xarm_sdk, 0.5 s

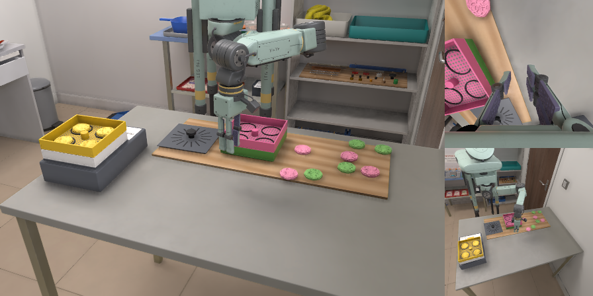R 725 90 110, 0 0 -100, 88 -48 0, 30. Base. Camera 1719 247 656, -86 -16 -49, -17 99 -2
arm.set_servo_cartesian([724.9, 90.4, 109.9, 179.8, 0.0, 61.3])
arm.set_gripper_position(215)
base.move(0.0, 0.0, 0.0)

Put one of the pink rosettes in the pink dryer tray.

arm.set_servo_cartesian([715.9, 213.9, 74.7, 180.1, -0.2, 69.3])
base.move(-0.1, 0.2, 0.0)
